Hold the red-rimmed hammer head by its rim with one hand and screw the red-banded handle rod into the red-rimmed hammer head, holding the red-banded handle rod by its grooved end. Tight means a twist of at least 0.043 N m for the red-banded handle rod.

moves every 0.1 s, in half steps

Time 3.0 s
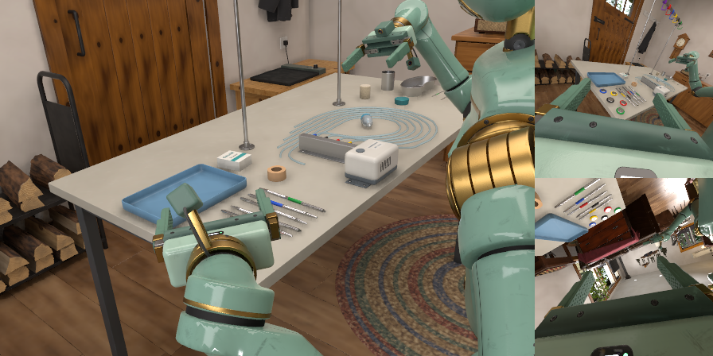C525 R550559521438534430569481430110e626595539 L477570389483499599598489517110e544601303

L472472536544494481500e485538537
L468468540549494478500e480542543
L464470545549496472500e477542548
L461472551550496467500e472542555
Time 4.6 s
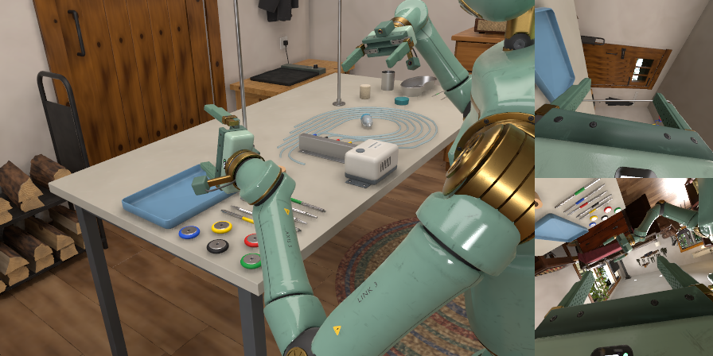C525 R550559521438534430569481430110e626594539 L467581477447494585516401503110e509615366

L568588599428520492500e453448577
L576584575424524500500e459444572
L577580554425526507500
L574570534426530512500
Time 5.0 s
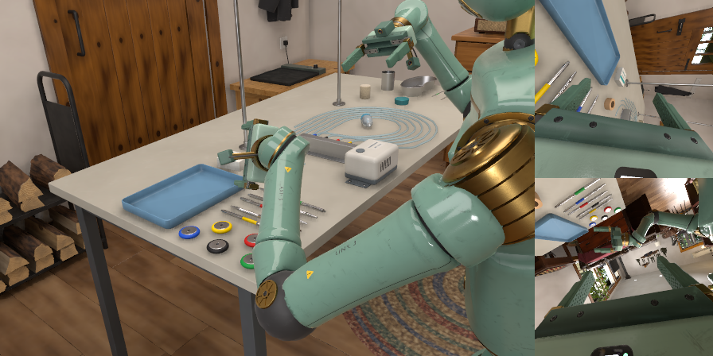C525 R550559521438534430569481430110e626594539 L483600495460541582521417552110e500604382

L565562513429530517500
L554552499432530520500e480442553
L541542488437530520500e483442546
L530532480445528520500e489448539
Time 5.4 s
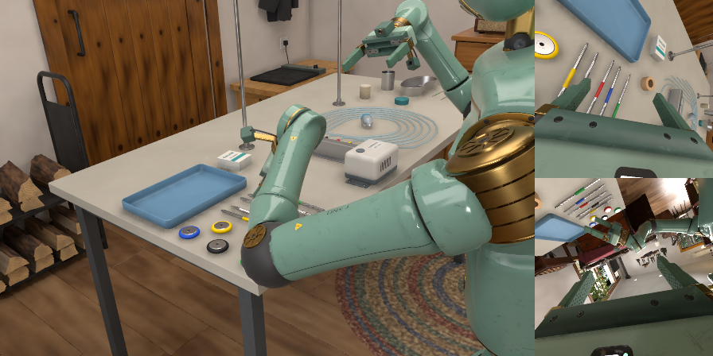C525 R550559521438534429569481430110e626595539 L494612495467573560546456578110e496592394

L522524476452524519500e494456535
L514516476458520517500e496462531
L510510480465518514500e497466525
L505506484473514511500
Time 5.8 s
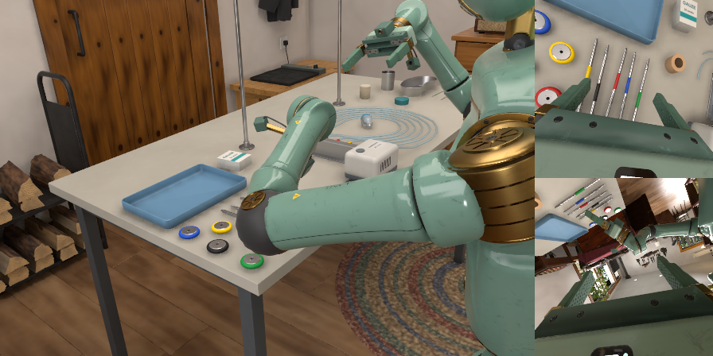C525 R550559521438534429569481430110e626595539 L497616490464584540562490577110e495584400

L503502488480510507500
L501500492488506504500
hold
L502498499
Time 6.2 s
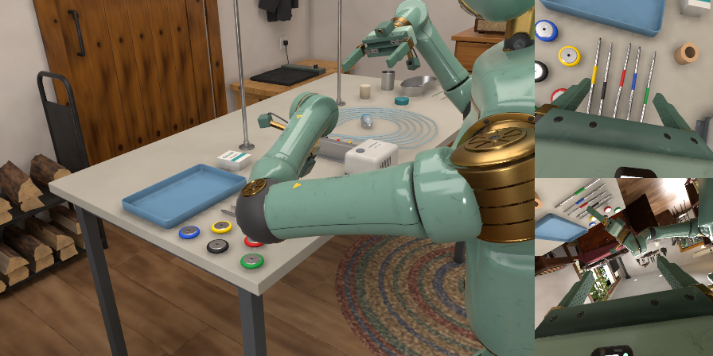C525 R550559521438534429569481430110e626595539 L498616488463587533567500575110e495581402

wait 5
L502498499
hold
hold
L500502497500500500460
L500506497500500500460
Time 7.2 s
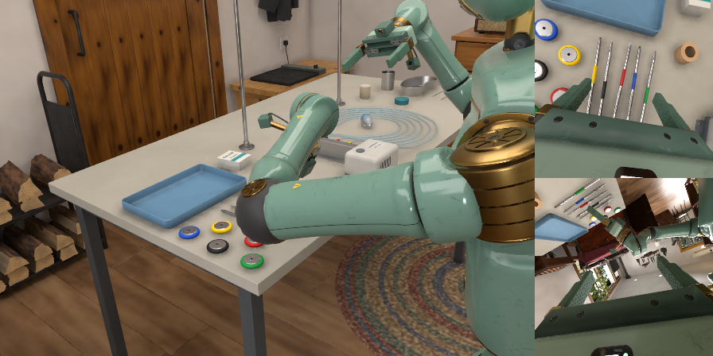C525 R550559521438534429569481430110e626594539 L498617488463587533566500575092e495581402

L500512500500500500460
L499516498498500501460
L500520497498502501460
L500522497500502500478
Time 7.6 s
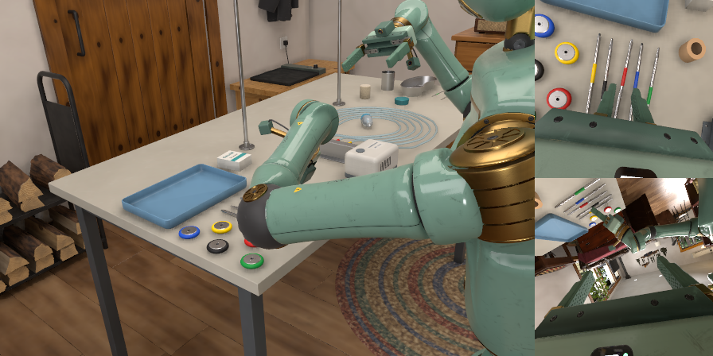C525 R550559521438534429569481430110e626595539 L498621488463587533567500574016e495583402

L499522498
L499522498
L497522500
L496522501
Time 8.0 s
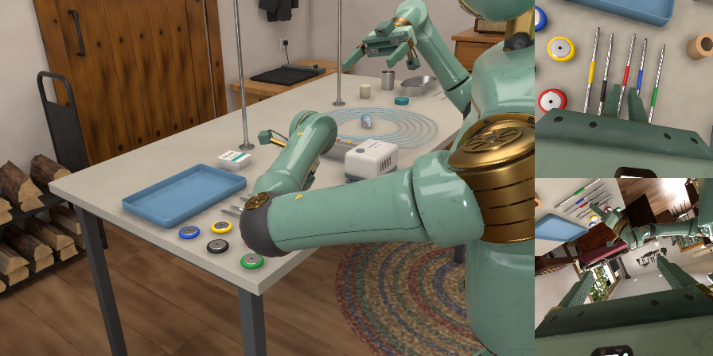C525 R550559521438534429569481430110e626594539 L497626488463587533567500574016e496586401

L497518502501502502500
L498516504
L497512502
L498508501
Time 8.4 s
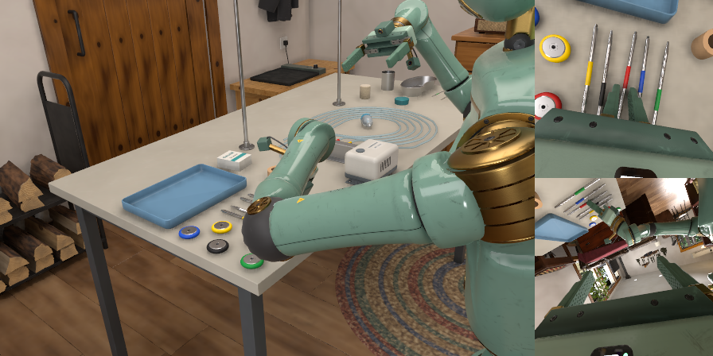C525 R550559521438534429569481430110e626594539 L496629489463587534568500574016e497588400

hold
L502500499
hold
hold
L500498500500500500484
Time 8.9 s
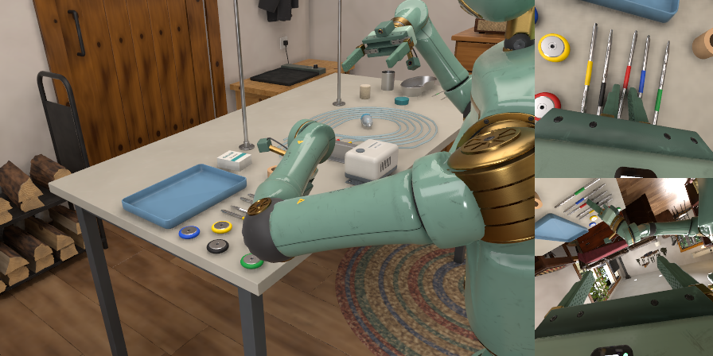C525 R550559521438534429569481430110e626594539 L496630489463587534568500573016e497588400

hold
hold
hold
R499500498501500502460 L502498499
R495502496505498504460 L502490499
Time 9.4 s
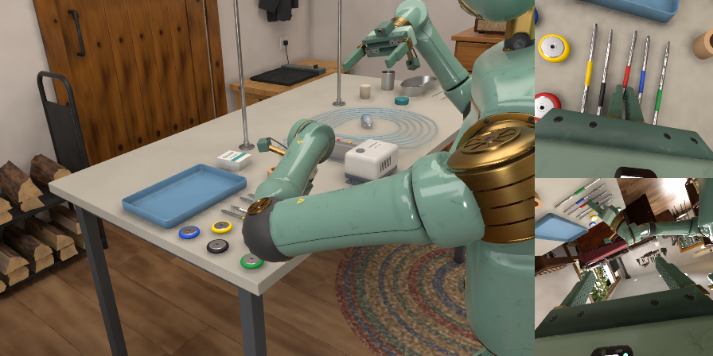C525 R550559521438534430569482430089e626595539 L496630489463587534568500573007e497588400

R490504493510496507460 L502480499
R480506490519494515460 L500464500502498499500
R471510485527490522460 L499452498500496497500
R460514481535488529460 L495448496501490494500
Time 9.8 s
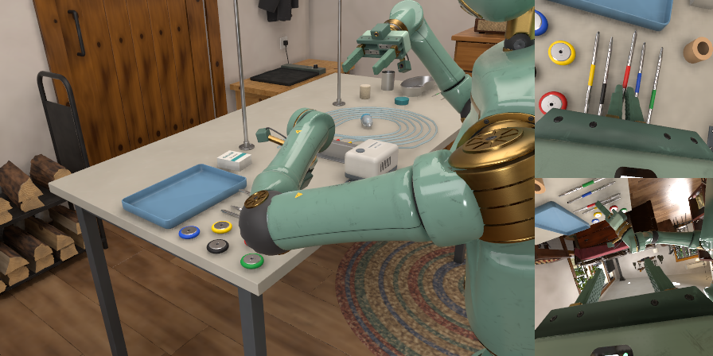C525 R545561519438537431574499433070e624594540 L496623489463587534567499574007e496584401

R453516478541486534500 L492452496505482491500
R449518476544484537472e470504500 L486460495507474487500
R449518476545482536500e466504498 L480468493509466483500
R447518477547482535500 L477472493510460480500
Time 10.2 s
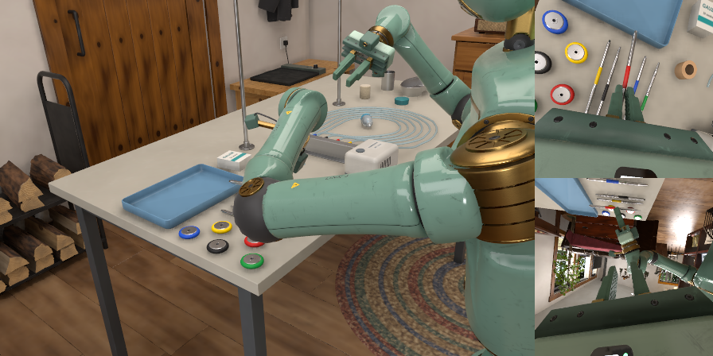C525 R534565514436542436577539449024e618594540 L493614488466589531550489586007e494580401

R449518476546482533500 L477474493511460479500
R449518476546480533500 L478476494511460479500
R449518476546480533500 L478476494510460480500
R449518476547480532500 L478474494510460480500
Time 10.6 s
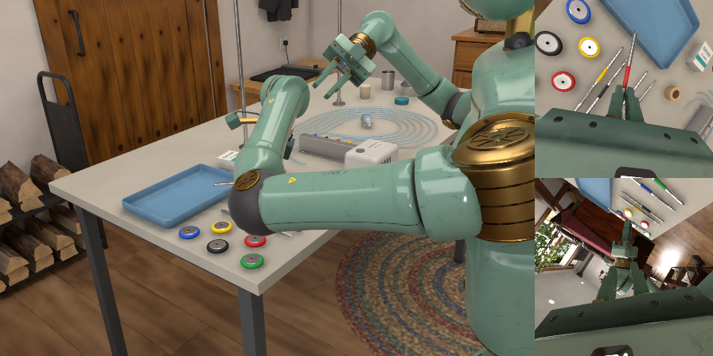C525 R523569509434547441568570480024e611593540 L488609487471591529519476595007e493576401

R449518476547478532500e460496498 L478474494511458479500
R449516476546478530500e459496496 L477474493511458479500
R446518476548476529500e460494498 L477476493511460479500
R449518476549476528500e460490498 L478474494511460479500
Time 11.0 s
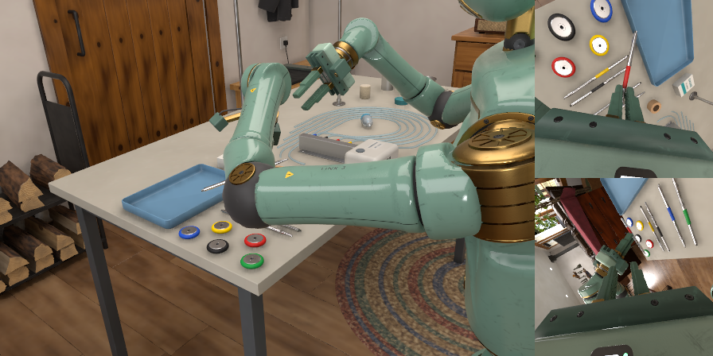C525 R511573504433552447550585519024e603591540 L482604485477593528484467593007e491573400

R449518476546476527500 L478474494511460479500
R450516478546476527500 L478474494510458480500
R452516477547476525500 L478476494510460480500
R459514479541480521500 L481474495511464481500
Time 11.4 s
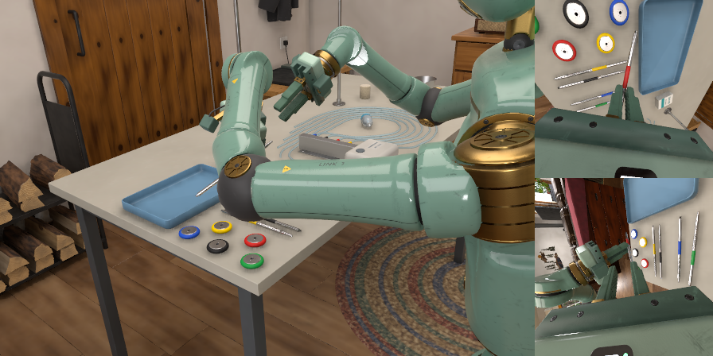C525 R500578499431556453526579556024e594589539 L477599484482594530450466580007e490569399

R467510483533482517500 L484478495509468483500
R477506490523488513500 L488484497506476488500
R485504494513492507500 L492490499505486494500
R492502496508496504500 L499494498503494498500
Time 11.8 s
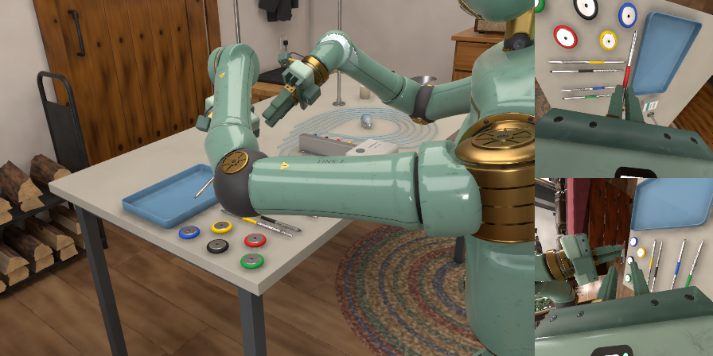C525 R494580496431557456512569572024e590587538 L474595484485594532433467567007e489568398

hold
hold
L500498500500500500500
hold
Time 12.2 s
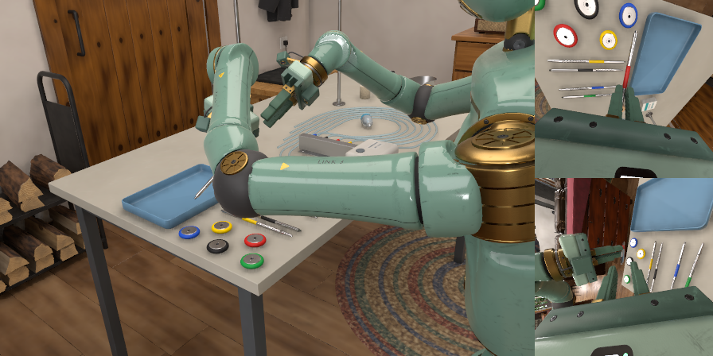C525 R493580496430557457511568573024e590587538 L474595484486594532433467566007e489568397

hold
hold
R503498498
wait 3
R499500496
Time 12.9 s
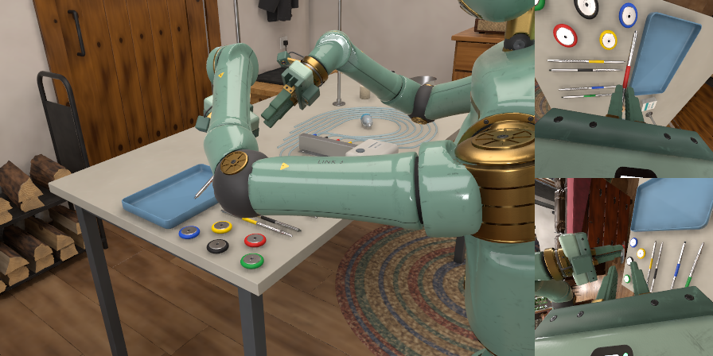C525 R494580496430557457511568573024e590587538 L474595484486594532433467566007e489568398

R493504490502500499500
R485510484 L502498499
R479516479500502497500
R473522478
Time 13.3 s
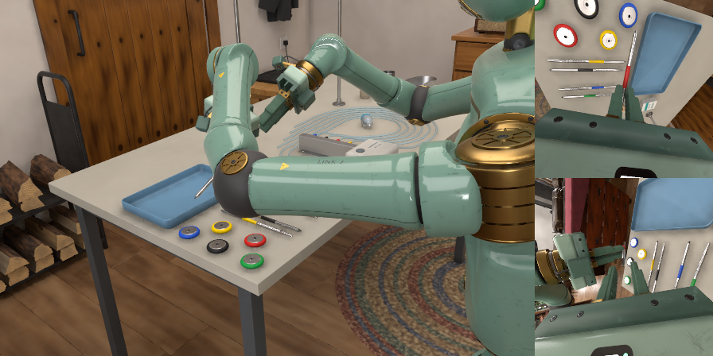C525 R490582492431559458512567573024e586588537 L474595484486594532433467566007e489568397

R470526480502500499500e473516478
R470526480
R473524481
R479518486
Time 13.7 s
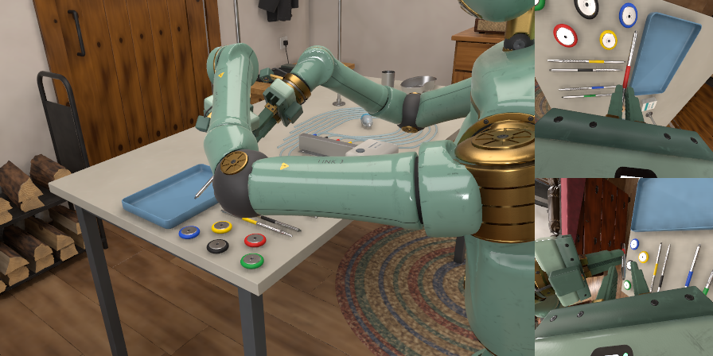C525 R484588488431559458513567573024e581590532 L474595484486594532433467566007e489567397

R487510490
R495504494
hold
hold
hold
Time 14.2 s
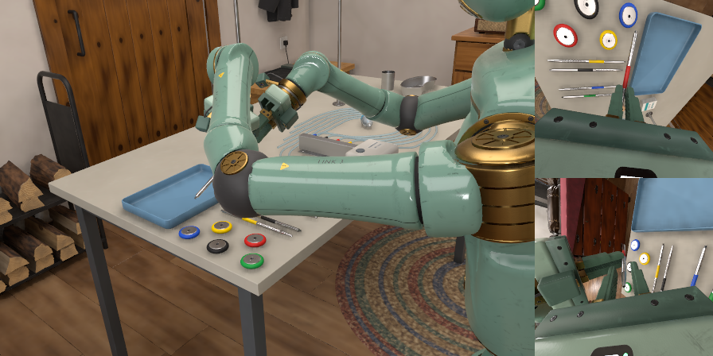C525 R482590487431559458513567573024e580591531 L474595484486594532433467566007e489568397

R500498500
R498500501501502502500
hold
R500498500500500500476
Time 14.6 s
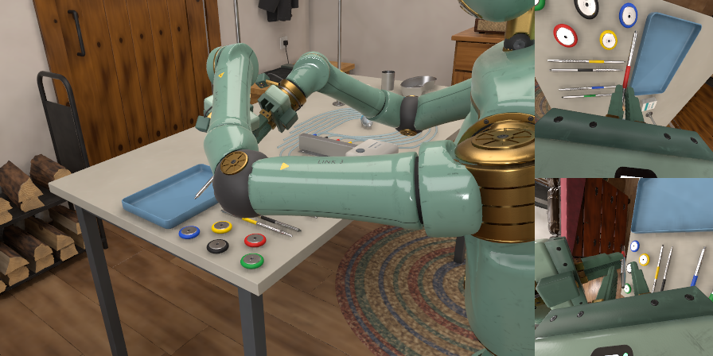C525 R481590487431559459513567574022e580591531 L474595484486594532433467566007e489568397

hold
R502498499
hold
L502498499500500500540
L502498499500500500540
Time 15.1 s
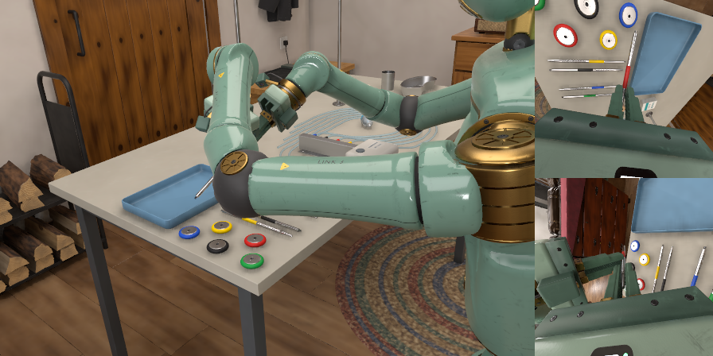C525 R481590487431559458513567573007e580591531 L474595484486594532433467566012e489568397

L502498499500500500540
L502498499500500500511
hold
hold
hold
